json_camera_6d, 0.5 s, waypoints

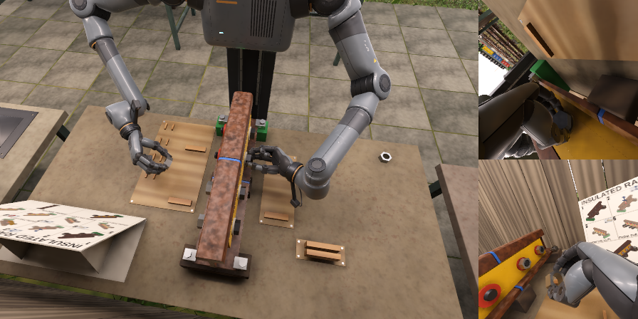R -243 6 788, 84 44 31, -16 76 -63, 30, tips 16 24 123, 26 70 124, 6 70 124, -14 43 56. L 39 -1 794, -99 -13 7, -13 57 -81, 31, tips 17 -20 123, 25 -68 124, 6 -67 124, -13 -40 65. Base. Camera 795, 0 -51 -86
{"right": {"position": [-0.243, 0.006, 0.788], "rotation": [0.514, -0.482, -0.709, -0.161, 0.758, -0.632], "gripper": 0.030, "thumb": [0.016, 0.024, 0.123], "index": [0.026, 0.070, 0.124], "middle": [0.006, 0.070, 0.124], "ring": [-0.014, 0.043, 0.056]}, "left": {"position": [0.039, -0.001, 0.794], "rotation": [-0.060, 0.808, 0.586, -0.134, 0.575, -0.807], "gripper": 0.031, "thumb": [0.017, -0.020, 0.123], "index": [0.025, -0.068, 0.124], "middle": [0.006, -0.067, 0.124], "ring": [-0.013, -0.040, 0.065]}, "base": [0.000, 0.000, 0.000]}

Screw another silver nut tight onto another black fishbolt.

{"right": {"position": [-0.164, -0.022, 0.804], "rotation": [0.072, -0.702, -0.709, -0.164, 0.692, -0.703], "gripper": 0.015, "thumb": [0.020, 0.054, 0.112], "index": [0.025, 0.053, 0.119], "middle": [0.006, 0.054, 0.118], "ring": [-0.013, 0.043, 0.056]}, "left": {"position": [0.039, -0.001, 0.794], "rotation": [-0.060, 0.808, 0.586, -0.134, 0.575, -0.807], "gripper": 0.015, "thumb": [0.019, -0.042, 0.118], "index": [0.024, -0.055, 0.121], "middle": [0.006, -0.057, 0.121], "ring": [-0.013, -0.040, 0.060]}, "base": [0.000, 0.000, 0.000]}
